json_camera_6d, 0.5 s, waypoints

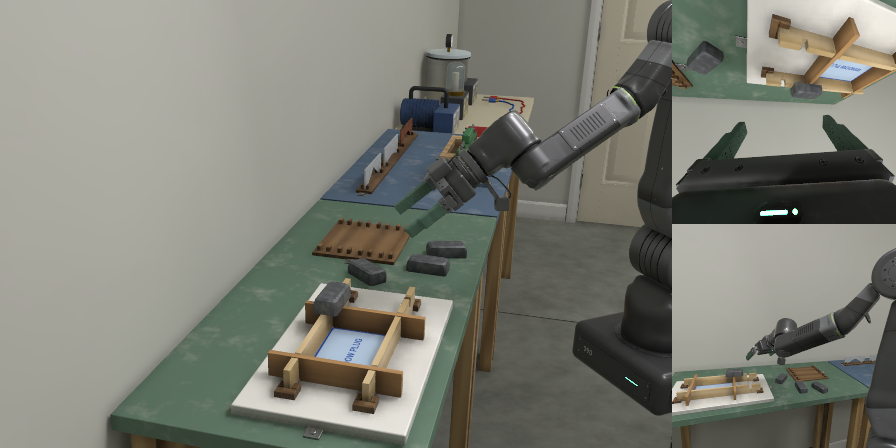R 126 -12 1398, -78 61 16, 8 34 -94, 110. Base. Camera 673, 1 -94 -35
{"arm": {"position": [0.126, -0.012, 1.398], "rotation": [0.625, 0.714, 0.316, 0.081, 0.343, -0.936], "gripper": 0.110}, "base": [0.000, 0.000, 0.000]}

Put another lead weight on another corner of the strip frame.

{"arm": {"position": [0.128, -0.046, 1.557], "rotation": [0.655, 0.504, 0.564, 0.468, 0.315, -0.826], "gripper": 0.110}, "base": [0.000, 0.000, 0.000]}
